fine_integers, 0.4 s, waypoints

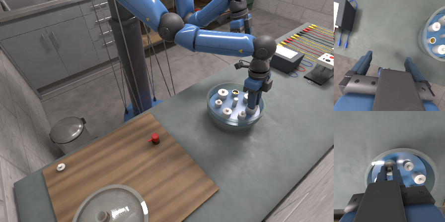R 704 -15 110, 17 -1 -99, -4 -100 0, 20. L 509 209 184, 39 0 -92, 0 -100 0, 94. Base. Camera 850 -601 663, -49 44 -75, 71 70 -5
70368,-1544,10961,31241,-629,2635,1996,50859,20908,18352,-30784,7,-6237,9400,0,0,0

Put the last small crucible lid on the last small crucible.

69764,-2742,13449,31235,-695,2635,1996,50845,20894,18366,-30782,8,-6241,9400,7,12,2
